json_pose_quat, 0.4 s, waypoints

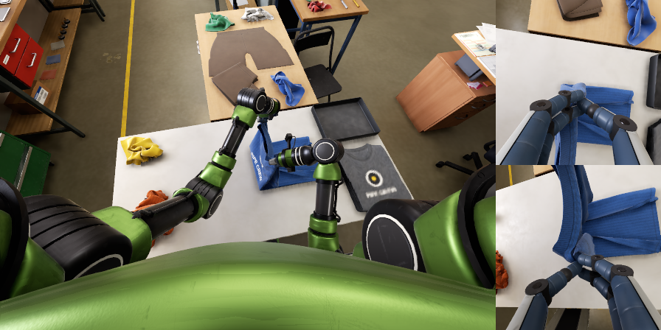R 398 -124 300, 30 20 -93, 14 -98 -17, 0, tips 0 -4 145, 12 8 146, -12 6 146. L 614 -87 297, 33 3 -94, 20 -98 4, 0, tips 0 6 143, 12 -1 145, -12 4 144. Base. Head -1 66. Camera 92 -1 980, 40 -1 -92, -2 -100 0
{"right": {"position": [0.398, -0.124, 0.300], "rotation": [0.095, -0.982, -0.055, -0.156], "gripper": 0.000, "thumb": [0.000, -0.004, 0.145], "index": [0.012, 0.008, 0.146], "middle": [-0.012, 0.006, 0.146]}, "left": {"position": [0.614, -0.087, 0.297], "rotation": [0.003, 0.980, 0.105, 0.169], "gripper": 0.000, "thumb": [0.000, 0.006, 0.143], "index": [0.012, -0.001, 0.145], "middle": [-0.012, 0.004, 0.144]}, "base": [0.000, 0.000, 0.000], "head": [-0.023, 1.156]}

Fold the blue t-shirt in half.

{"right": {"position": [0.410, -0.188, 0.240], "rotation": [0.134, -0.983, -0.051, -0.114], "thumb": [0.000, 0.025, 0.125], "index": [0.012, -0.015, 0.134], "middle": [-0.012, -0.019, 0.133]}, "left": {"position": [0.627, -0.151, 0.238], "rotation": [-0.065, 0.985, 0.095, 0.126], "thumb": [0.000, -0.017, 0.128], "index": [0.012, 0.019, 0.133], "middle": [-0.012, 0.021, 0.132]}}
